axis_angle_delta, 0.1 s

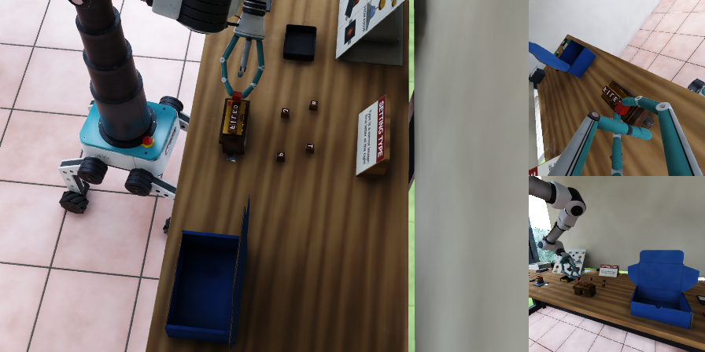R 441 -139 125, -1 -72 -69, -23 68 -70, 47, tips 0 54 154, 14 9 200, -17 10 200. Base. Camera 761 -1141 1568, -11 47 -87, 97 26 2

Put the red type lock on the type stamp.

position: -0.1 0.0 -0.6; rotation: 0.09 -0.74 -0.67 3.7; gripper: 3.2; thumb: 0.0 -0.1 0.0; index: -0.7 -0.1 -0.2; middle: 0.6 0.0 -0.1
base: 0.0 0.0 0.0
